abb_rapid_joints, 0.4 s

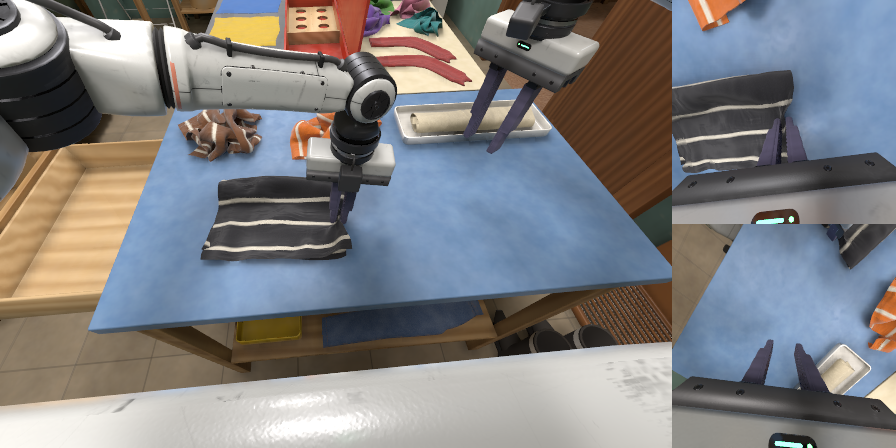R joints 93 49 -81 86 92 -101 -83, 514 -298 937, 0 0 -100, 86 51 0, 40. L joints 97 -3 -108 75 99 -80 70, 455 -39 814, 1 11 -99, -9 -99 -11, 9. Torso joints 295. Base. Head -5 56. Camera 140 -6 1252, 56 -5 -83, -9 -100 0
T_ROB_R: MoveAbsJ [93.5,48.7,-81.4,85.9,91.5,-101.3,-82.9], vmax, fine, tool0;
T_ROB_R: g_MoveTo 39.8;
T_ROB_L: MoveAbsJ [96.7,-2.8,-108.4,74.7,99.5,-79.8,70.2], vmax, fine, tool0;
T_ROB_L: g_MoveTo 8.9;
Set_torso [295.4];
Set_base [0.0,0.0,0.0];
Set_head [-5.0,56.0];

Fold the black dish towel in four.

T_ROB_L: MoveAbsJ [99.2,0.5,-105.9,77.4,101.0,-82.0,69.3], vmax, fine, tool0;
T_ROB_L: g_MoveTo 5.5;
